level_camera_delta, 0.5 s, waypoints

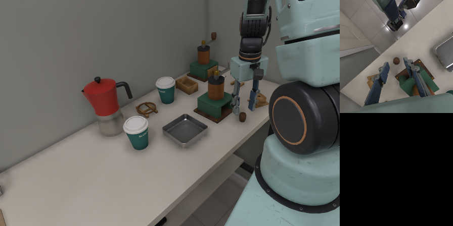R 210 479 648, 0 100 0, -95 0 -30, 50. Base. Camera 543, -6 59 80, 99 10 0

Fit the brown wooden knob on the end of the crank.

R500528499 B500500500
